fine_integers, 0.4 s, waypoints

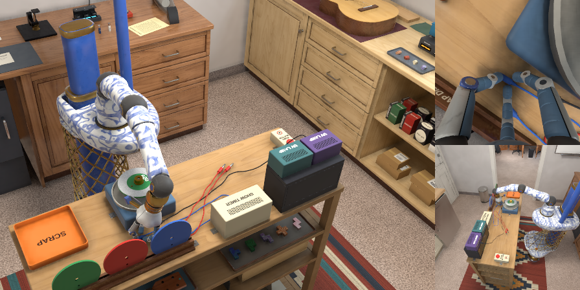R 600 -250 19, -20 -24 -95, 9 96 -26, 20, tips 0 -18 146, 16 9 146, -15 9 146. Base. Camera 1575 -841 1385, -55 53 -64, 66 75 5
60045,-24970,1876,-1663,-29266,3749,1999,0,-1778,14617,1581,946,14646,-1545,881,14614,0,0,0

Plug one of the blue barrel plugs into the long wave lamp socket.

60053,-25142,1620,-1659,-29265,3711,2126,0,-1876,14715,1597,962,14656,-1584,899,14634,2,6,0
